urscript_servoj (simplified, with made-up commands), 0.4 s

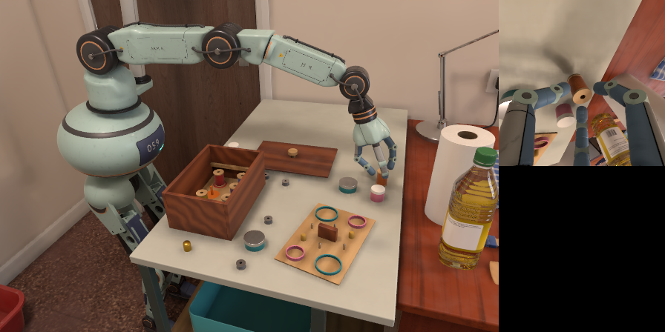R joints -3 76 29 -8 48 19, 787 23 846, 36 -7 -93, 91 -20 37, 39, tips 0 -27 146, 24 14 147, -24 14 146. Torso joints 303. Base. Camera 794 -931 1426, -33 79 -52, 94 34 -7
servoj([-0.0568, 1.3217, 0.5132, -0.1311, 0.8394, 0.3397])
rq_move(185)
set_thumb([0.000, -0.027, 0.146])
set_index([0.024, 0.014, 0.147])
set_middle([-0.024, 0.014, 0.146])
set_torso([0.303])
set_base([0.000, 0.000, 0.0000])

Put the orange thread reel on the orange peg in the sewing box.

servoj([-0.0568, 1.3364, 0.5034, -0.1316, 0.8330, 0.3409])
rq_move(206)
set_thumb([0.000, -0.021, 0.146])
set_index([0.018, 0.011, 0.147])
set_middle([-0.018, 0.011, 0.147])
